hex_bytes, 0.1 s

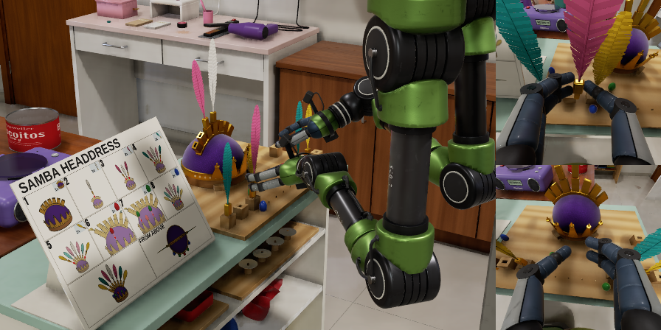R 89 676 1776, -78 51 37, 39 -8 92, 21, tips 0 -19 145, 12 18 147, -12 19 147. L 18 707 1610, -79 39 48, 53 3 85, 12, tips 0 15 146, 12 -14 146, -12 -14 147. Base. Camera 816, 0 39 92, 100 0 0

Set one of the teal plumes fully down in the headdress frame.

73E8BF7D77DC83A840D5780080080080080080080080080086D9137D87F6811835FFF800800800800800800800800800800800800
